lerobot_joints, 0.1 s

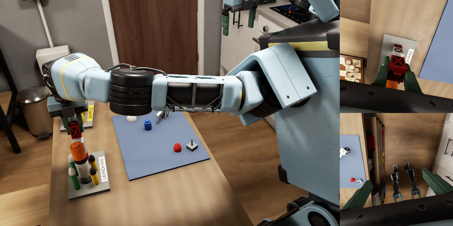R joints 121 8 -67 87 100 -114 83, 432 2 344, 0 0 -100, 0 -100 0, 110. L joints -28 110 32 65 108 -80 -29, 446 661 164, -1 2 -100, -28 -96 -2, 29. Torso joints 459. Base. Camera -395 772 768, 71 -39 -58, -52 -85 -6
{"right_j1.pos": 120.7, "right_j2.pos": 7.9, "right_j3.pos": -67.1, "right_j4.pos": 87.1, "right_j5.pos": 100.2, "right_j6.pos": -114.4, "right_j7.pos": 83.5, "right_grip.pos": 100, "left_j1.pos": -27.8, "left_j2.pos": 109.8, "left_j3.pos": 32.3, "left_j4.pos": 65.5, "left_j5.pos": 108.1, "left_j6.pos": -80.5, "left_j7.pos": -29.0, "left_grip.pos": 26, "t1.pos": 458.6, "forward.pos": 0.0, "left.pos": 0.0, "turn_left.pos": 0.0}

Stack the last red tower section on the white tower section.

{"right_j1.pos": 120.7, "right_j2.pos": 7.9, "right_j3.pos": -67.1, "right_j4.pos": 87.1, "right_j5.pos": 100.2, "right_j6.pos": -114.4, "right_j7.pos": 83.5, "right_grip.pos": 100, "left_j1.pos": -28.7, "left_j2.pos": 109.6, "left_j3.pos": 32.2, "left_j4.pos": 66.0, "left_j5.pos": 108.2, "left_j6.pos": -79.2, "left_j7.pos": -28.7, "left_grip.pos": 0, "t1.pos": 458.5, "forward.pos": 0.0, "left.pos": 0.1, "turn_left.pos": 0.0}
